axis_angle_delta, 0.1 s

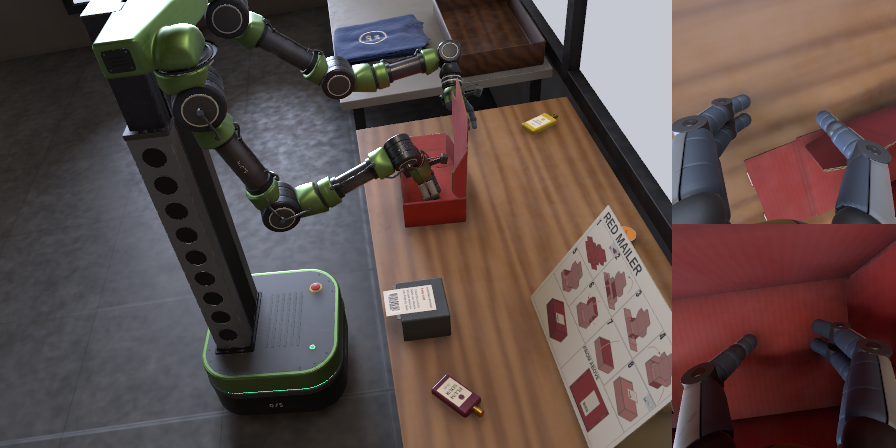R 600 -58 22, 38 -6 -92, -4 -100 5, 60, tips 0 -39 145, 12 38 146, -12 37 146. L 715 201 49, 27 -25 -93, -34 -93 15, 73, tips 0 46 145, 12 -44 147, -12 -45 147. Base. Camera 518 -1466 1235, -11 74 -67, 99 2 -15

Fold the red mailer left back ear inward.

right position: -0.1 -0.1 -1.5; rotation: -0.71 0.69 0.17 1.0; gripper: 7.6; thumb: 0.0 -1.2 0.0; index: 0.0 0.0 0.0; middle: 0.0 1.0 0.1
left position: -3.1 0.4 -0.1; rotation: -0.11 -0.72 0.69 3.6; gripper: 7.2; thumb: 0.0 0.0 0.0; index: 0.0 0.0 0.0; middle: 0.0 0.0 0.0
